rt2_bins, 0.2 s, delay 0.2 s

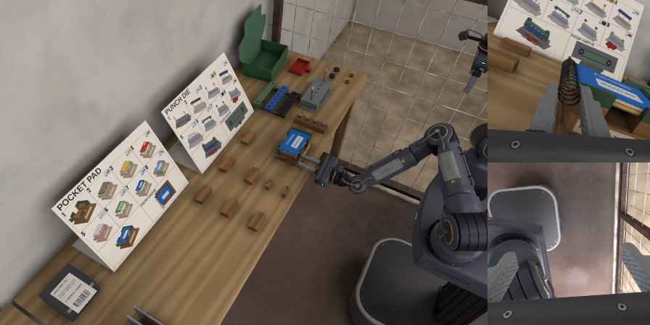R 201 -326 353, 0 0 -100, 0 -100 0, 110. L 624 67 66, 100 0 0, 0 -95 31, 22. Base. Camera 342 1005 1196, 32 -55 -77, -86 -50 0

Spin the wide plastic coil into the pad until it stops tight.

0 128 128 128 128 128 128 0 128 128 128 128 128 128 163 128 128 128
